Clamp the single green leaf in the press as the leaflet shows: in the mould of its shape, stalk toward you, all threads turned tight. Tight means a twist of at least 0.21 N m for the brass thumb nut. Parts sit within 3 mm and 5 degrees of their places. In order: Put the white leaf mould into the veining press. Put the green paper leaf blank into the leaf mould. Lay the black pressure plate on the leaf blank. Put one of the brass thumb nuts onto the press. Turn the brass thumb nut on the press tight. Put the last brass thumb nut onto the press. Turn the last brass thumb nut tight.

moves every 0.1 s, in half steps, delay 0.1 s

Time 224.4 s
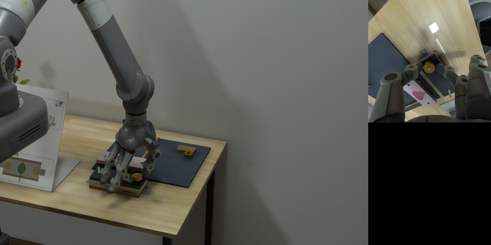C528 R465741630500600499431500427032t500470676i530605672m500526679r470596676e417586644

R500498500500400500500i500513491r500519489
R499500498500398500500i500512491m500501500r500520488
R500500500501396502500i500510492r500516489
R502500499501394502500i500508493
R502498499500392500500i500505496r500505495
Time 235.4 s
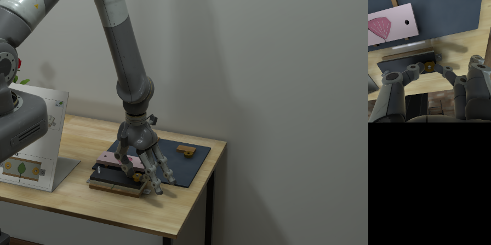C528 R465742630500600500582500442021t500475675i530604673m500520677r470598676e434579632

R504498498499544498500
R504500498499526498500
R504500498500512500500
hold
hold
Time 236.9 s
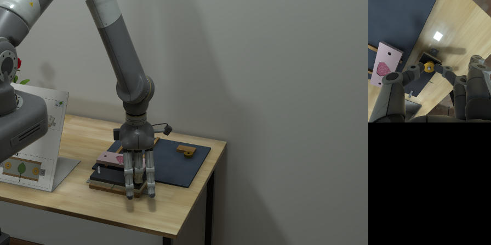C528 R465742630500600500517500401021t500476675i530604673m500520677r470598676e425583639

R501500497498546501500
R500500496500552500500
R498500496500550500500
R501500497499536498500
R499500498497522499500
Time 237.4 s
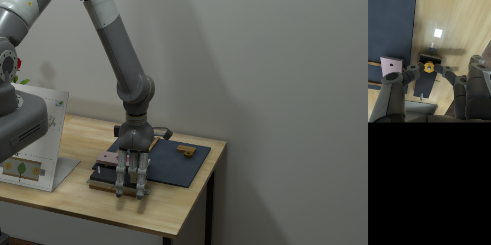C528 R465742630500600500478500402021t500476675i530605673m500520677r470598676e421585642

hold
R500500496500504500500
hold
hold
R500500500500500500500t500524490m500467484r500501499
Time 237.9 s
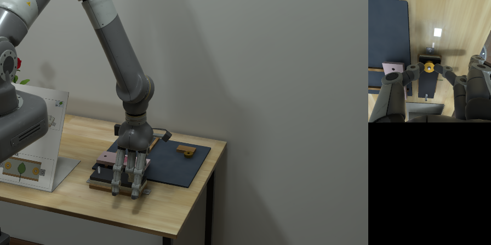C528 R465741630500600500473500404021t500475675i530605673m500520677r470598676e421585642

hold
hold
Rr500498501
Rt500520492m500471487
R499500498t500509497i500501499m500487496r500499500
R501500497498504501500t500499500i500501500m500501500r500501499
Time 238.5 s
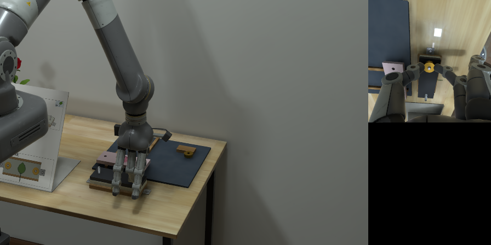C528 R465741630500600500474500404022t500475675i530604673m500521678r470597676e421585642

Rt500498500i500501500m500502500r500502499
R501500497500504500500t500497500m500503500
Rt500497500m500503500
R499500498t500495500i500508495m500506500r500511494
Rt500495500i500508495r500516490
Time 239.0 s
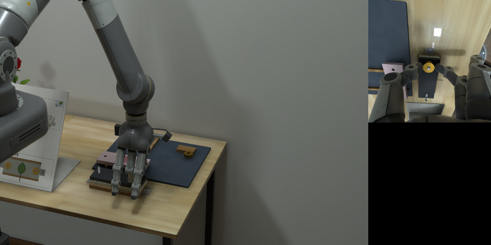C528 R465741630500600500471500404032t500470676i530605672m500525678r470601674e421585643

Ri500514490m500504500r500516490
Rt500499500i500508494r500515489
Rt500501500i500507495r500511491
Ri500507494r500508494
Ri500507494
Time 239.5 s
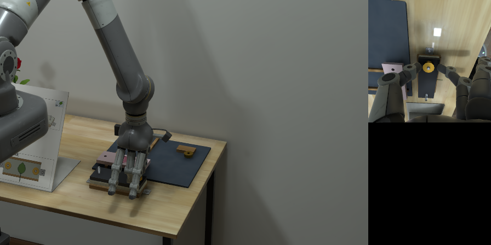C528 R465741630500600500471500404038t500467676i530618663m500529678r470621660e421585643

Ri500505496r500502498
Ri500505496r500501499
hold
R500488500
R502470504500498500500i500502498
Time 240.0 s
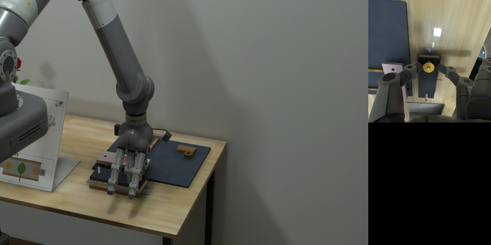C528 R465740630500600500471500404037t500468676i530623659m500529678r470625657e420584642

R519466524500478500500
R541474549500452500500
R556488566500434500500
R560498575500426500500
R562502578500424500500
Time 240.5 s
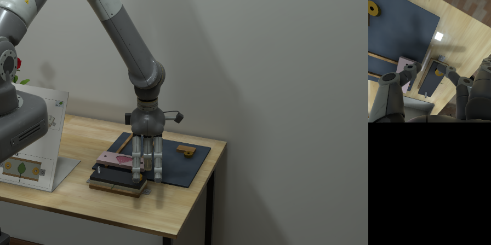C528 R476735643500600500518500402037t500468676i530623659m500529678r470625657e421584642

R563502580500424500500
R564504577501426502500
R565504579503426501500
R563506576502426499500
R560506573502430499500
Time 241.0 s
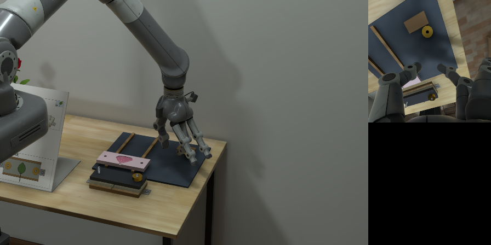C528 R493736663499600499575500434037t500468676i530623659m500529678r470625657e429592642

R547512561502442499500
R538518548502458499500
R524518530502476499500
R514514518
R505508509
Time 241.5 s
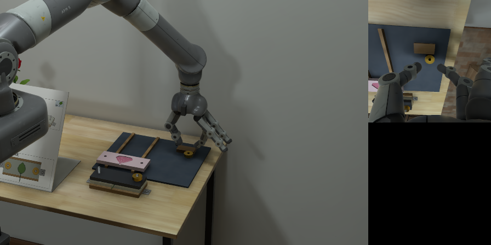C528 R503740676500600499595500470037t500468676i530623659m500529678r470625657e438605642

R501504502
hold
R500502500
hold
hold
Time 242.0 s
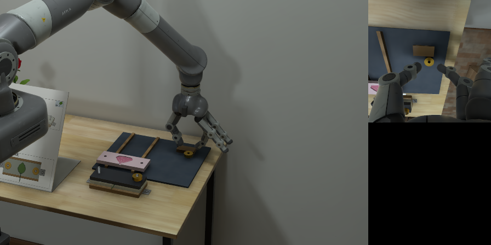C528 R504741677500600499595500470037t500468676i530623659m500529678r470625657e438607642

hold
R499512498500494500500
R500526500500486500500
R500530500500488500500
R500526500500492500500
R500522500
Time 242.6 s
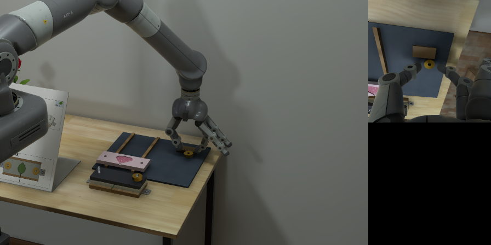C528 R504746677500600499597500477037t500468676i530623659m500529678r470625657e440611642

R500516500
R500510500
hold
hold
Rt500504500i500502498m500496500
Rt500505500m500495500
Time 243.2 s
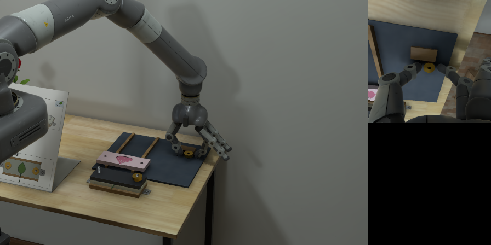C528 R504749677500600499598500478037t500468676i530623659m500529678r470625657e441613641

hold
Rt500505500m500495500
Rt500505500m500495500
Rm500495500
Rt500501499m500498499
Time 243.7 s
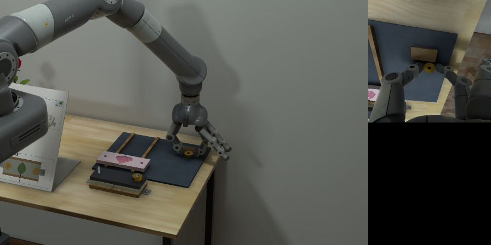C528 R503749677500600499598500478025t500474676i530622659m500523678r470625657e441613641

Rt500504498i500500499m500492497r500496503
Rt500508497i500496503m500487495r500493506
Rt500509497i500493506m500486495r500493506
Rt500509497i500493505m500486495r500492506
Ri500495503r500492506
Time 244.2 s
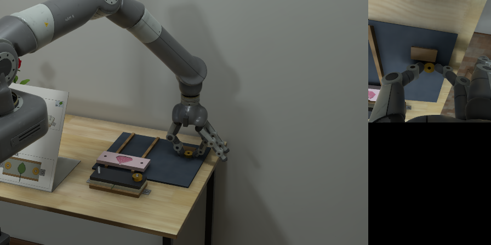C528 R504749677500600499598500478023t500475675i530613667m500521678r470617663e441613641

Ri500496503r500492506
Ri500493504r500492505
Ri500493504r500492505
R500496500i500496502r500492505
R500486500i500495502r500492505
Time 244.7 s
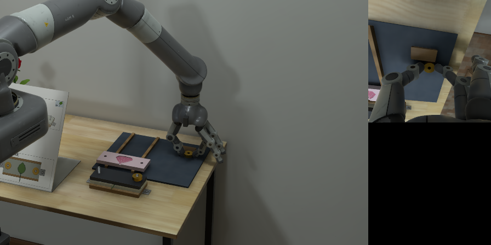C528 R504749677500600499598500478023t500475675i530604672m500521678r470605671e441613641

R500472500i500495503r500492504
R497452499i500494503r500495502
R490436494500502500500i500495502r500497501
R465440480500510500500i500497501r500497501
R438458462500518500500i500497501
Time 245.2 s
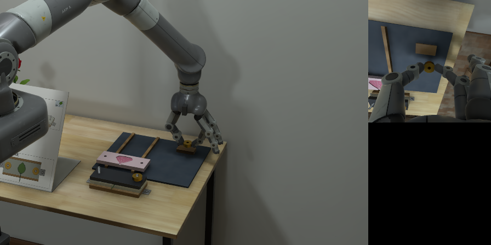C528 R500736675500600500597500474023t500475675i530597675m500521678r470597675e436599641

R421478455498522501500
R415494451498522501500
R412500451498522501500e453454501
R411500449498522501500e455458500
R411500449498522501500e462460495
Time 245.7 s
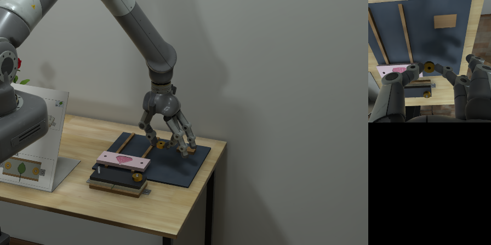C528 R479733663500600500590500457023t500475675i530595676m500521678r470595676e426586641

R412500451499522503500e467462492
R414500450499522503500
R414500450500522500500
R411502449500522500500
R414500450498522501500
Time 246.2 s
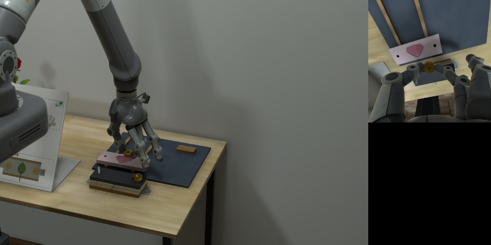C528 R455734649500600500579500438023t500475675i530595676m500521678r470595676e418575638

R420500453498520501500
R425500458498518501500
R439500464499514503500
R454500472
R471502483500502500500
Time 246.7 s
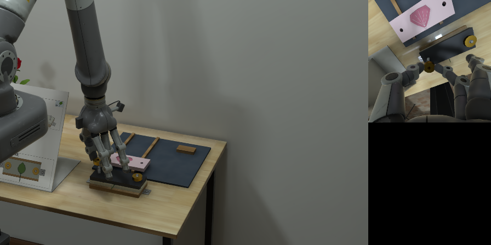C528 R434734637500600500567500426023t500475675i530595676m500521678r470595676e421567630

R484502490
hold
R497502499499500503500
R500504500
hold
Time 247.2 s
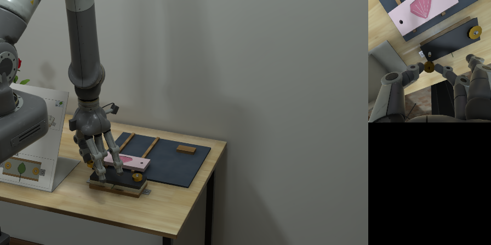C528 R431734636499600499567500426023t500475675i530595676m500521678r470595676e423567629

R500502500
hold
R500500500
hold
hold
R511502508
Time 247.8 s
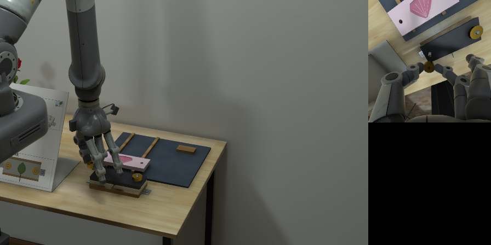C528 R431735636499600499567500426023t500475675i530595676m500521678r470595676e424567629

R521506519
R520510521
R516512514
R510510506
R504510503
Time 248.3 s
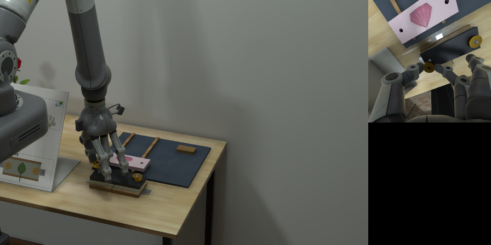C528 R436737640499600499567500426023t500475675i530595676m500521678r470595676e419570634

hold
R500502500502500499500
hold
hold
R498506501
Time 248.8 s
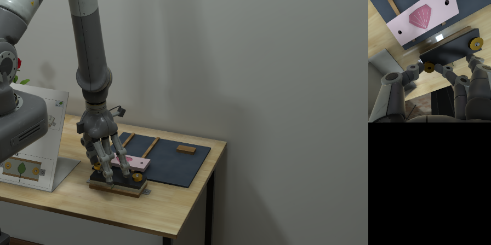C528 R436738640500600500567500426023t500475675i530595676m500521678r470595676e423571633

R498512501
R502512499
R502510499500504500500
R499506498500526500500
R500502500500550500500
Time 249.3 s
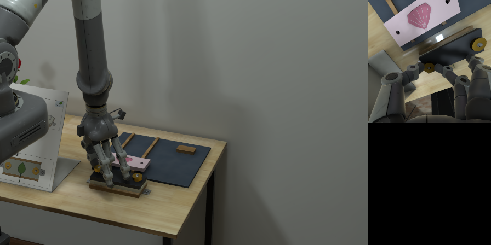C528 R436741640500600500564500423022t500475675i530595676m500521677r470595676e427573633

R500502500500572500500
R499502498500590500500e453506526
R497502499500598500500
R498502501498598501500e460508523
R500502500498598501500
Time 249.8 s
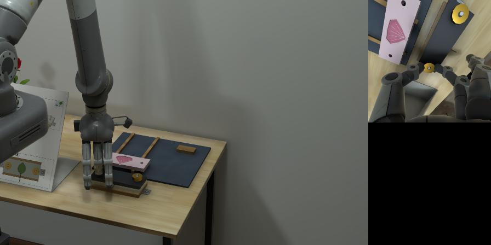C528 R436741640500600500501500400022t500475675i530595676m500521677r470595676e420574636

R498502501499594498500t500507498m500490497
R498502501499580498500t500502499m500496499
R500502500500558500500t500499500m500501500
R500500500500510500500t500498500m500502500
R500496500500462500500t500497500m500503500
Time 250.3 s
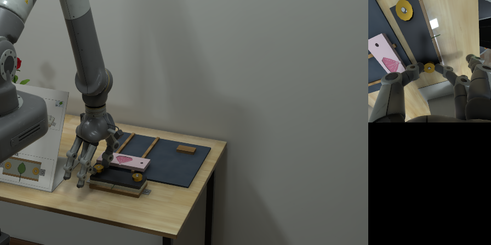C528 R436741640500600500430500428025t500474675i530595676m500523678r470595676e413575640

R500494500500430500500t500497500
R500496500500412500500e526490485
R500498500500404500500
R502500499500404500500i500510495m500501500r500510495
R502500499501404502500i500517491m500502500r500519489
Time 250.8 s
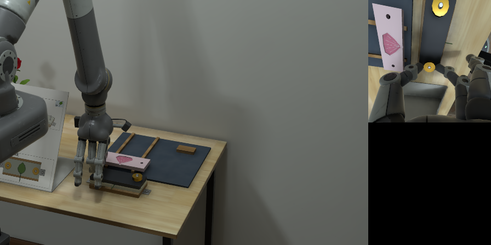C528 R436740640500600500489500401030t500471675i530595676m500525678r470595676e418574637

R500502500501406502500t500503501i500528482m500497501r500528482
R500504500500422500500r500521485
R500504500500442500500t500504500m500496500
R500504500500468500500t500499500m500494500
R500502500500490500500t500499500m500498500
